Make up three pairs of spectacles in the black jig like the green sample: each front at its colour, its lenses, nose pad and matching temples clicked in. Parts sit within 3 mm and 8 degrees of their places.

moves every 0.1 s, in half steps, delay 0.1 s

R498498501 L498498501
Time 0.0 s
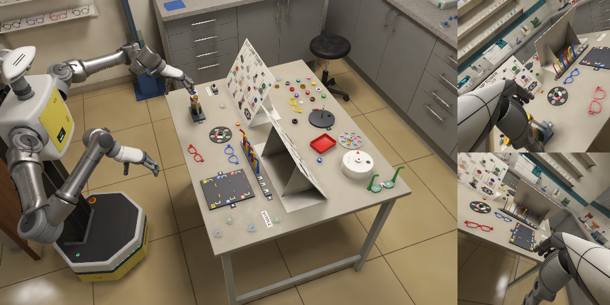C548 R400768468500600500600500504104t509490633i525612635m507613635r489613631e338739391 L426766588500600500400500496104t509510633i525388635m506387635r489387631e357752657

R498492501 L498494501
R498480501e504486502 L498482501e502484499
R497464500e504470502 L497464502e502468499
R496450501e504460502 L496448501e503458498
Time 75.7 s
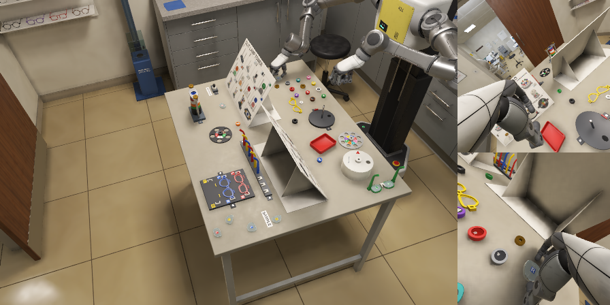C548 R557826685500600500413500451029t515520622i517582623m507547580r489543571e617759777 L612748565500600500599500517009t517467622i518431624m507453580r489457571e710707517

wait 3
R504506502
R504504502i500502502
Rt500500501
Ri499502502
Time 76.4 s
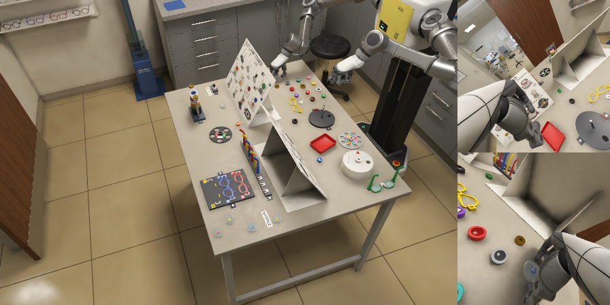C548 R557826685500600500413500451029t515519622i517582623m507547580r489543571e617759777 L612748565500600500599500517009t517467622i518431624m507453580r489457571e710707517

R503504500
hold
Rt500501500i500499501
Rt501504500i501495500
hold
R504504502i501495500
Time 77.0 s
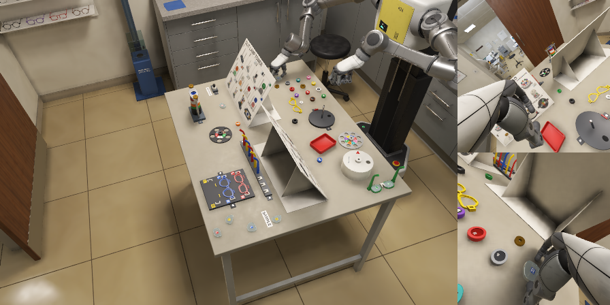C548 R557825685500600500413500451028t515520622i517581623m507547580r489543571e617759777 L612748565500600500599500517009t517467622i518431624m507453580r489457571e710707517

Rt501504500i501495500
hold
Rt501504500i500496501
Rt500501500i500499500
Rt500503499i500497499m500500498r500500498
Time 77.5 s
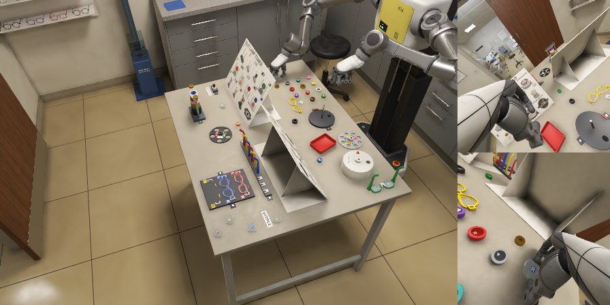C548 R557826685500600500413500451020t515525622i518575623m507547580r489543571e617759777 L612748565500600500599500517009t517467622i518431624m507453580r489457571e710707517

Rt500504499i500496499m500500496r500500497
Rt500505499i500495499r500500497
Rt500505500m500500497r500500497
Rt500504500m500500497r500500497
Rm500500497r500500497
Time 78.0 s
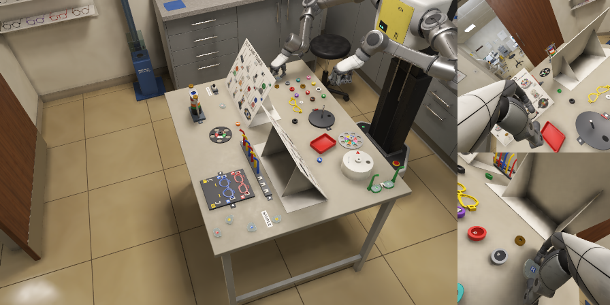C548 R557826685500600500413500451019t516525622i517575623m507547576r489543568e617759777 L612748565500600500599500517009t517467622i518431624m507453580r489457571e710707517

hold
Rt500504499m500500497r500501497 L500500503t500502500i500499500
R503496500 L497510510
R503490500 L490522520
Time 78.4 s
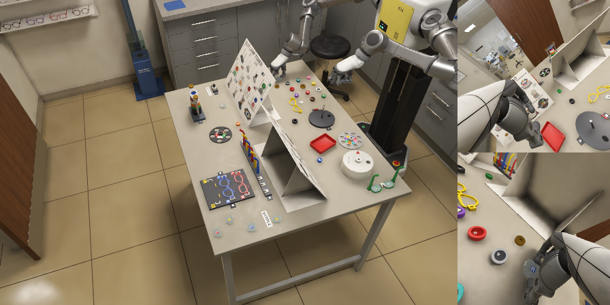C548 R557826685500600500413500451019t516525622i517575623m507547572r489544564e617759777 L611748565500600500598500517010t517468622i518430624m507453580r489457571e710707517

R501482502t500503499i501496499m500501498r500501499 L477542534500498500500i500499500
R501474502t499502500i500498500m500501500r500501500 L468560548500496500500
R501462502m500501501r500501501 L462572557500496500500
R504448502m500500502r500500502 L460576561498496501500
